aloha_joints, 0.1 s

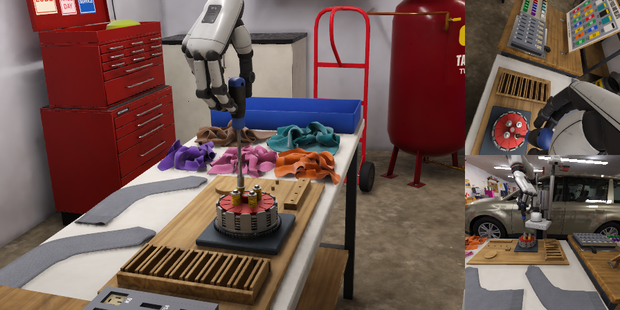R joints -9 28 59 -17 106 -110, 650 137 303, -2 -33 -94, 9 94 -33, 36, tips 21 38 177, 34 95 178, 9 95 178, -14 57 94, -30 55 84. Torso joints 453. Base. Camera 11 933 506, 61 -74 -30, -78 -63 -4
[-0.154, 0.494, 1.031, -0.292, 1.856, -1.919, 0.26, 0.021, 0.038, 0.177, 0.034, 0.095, 0.178, 0.009, 0.095, 0.178, -0.014, 0.057, 0.094, -0.030, 0.055, 0.084, 0.453, 0.000, 0.000, 0.000]

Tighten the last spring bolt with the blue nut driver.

[-0.153, 0.497, 1.026, -0.294, 1.862, -1.916, 0.26, 0.021, 0.038, 0.177, 0.034, 0.095, 0.178, 0.009, 0.095, 0.178, -0.014, 0.057, 0.093, -0.029, 0.055, 0.084, 0.453, 0.000, 0.000, 0.000]
